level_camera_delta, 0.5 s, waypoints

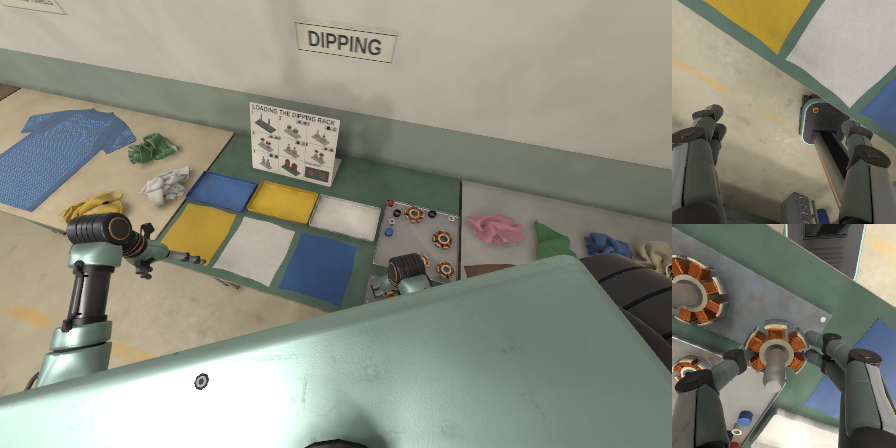R 178 782 175, 0 100 0, -97 0 -24, 55, tips 0 -41 145, 12 30 147, -12 31 147. L -477 641 209, 0 100 0, 97 0 23, 126, tips 0 75 145, 12 -74 147, -12 -74 147. Base. Camera 874, 0 88 48, 100 0 0

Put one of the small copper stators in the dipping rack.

R500513501500500500485t500520497i500484497m500484496 L500500500 B500500500
